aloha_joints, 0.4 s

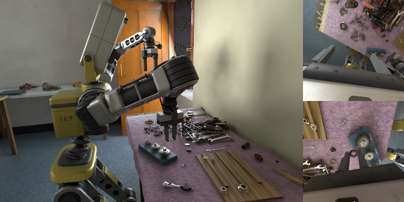R joints 118 25 -117 118 -74 67 -15, 353 -72 93, 1 -1 -100, -99 -14 0, 25. L joints 157 51 -121 98 -47 110 -119, 340 271 373, -1 0 -100, 31 -95 0, 110. Torso joints 351. Base. Camera 119 -818 472, 19 95 -25, 98 -21 -4
[2.747, 0.892, -2.105, 1.714, -0.829, 1.917, -2.072, 1.00, 2.053, 0.439, -2.047, 2.051, -1.284, 1.166, -0.259, 0.22, 0.351, 0.000, 0.000, 0.000]

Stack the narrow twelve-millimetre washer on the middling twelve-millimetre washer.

[2.746, 0.893, -2.105, 1.717, -0.830, 1.915, -2.071, 1.00, 2.054, 0.307, -2.022, 2.171, -1.321, 1.091, -0.011, 0.00, 0.351, 0.000, 0.000, 0.000]
